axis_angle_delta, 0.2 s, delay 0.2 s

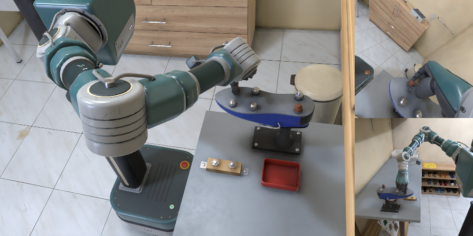R 418 -17 205, 0 -1 -100, -12 99 -1, 6, tips 15 32 125, 15 62 127, 6 44 74, -10 40 66, -21 39 60. Base. Camera 545 -635 896, -29 55 -78, 95 28 -16

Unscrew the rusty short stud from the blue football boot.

position: 0.0 0.1 -0.1; rotation: 0.00 0.01 1.00 39.9; gripper: 0.0; thumb: 0.1 1.4 -0.5; index: 0.3 -1.8 -0.6; middle: 0.0 0.0 -0.4; ring: 0.0 0.0 -0.4; little: 0.1 0.1 -0.4
base: 0.0 0.0 0.0
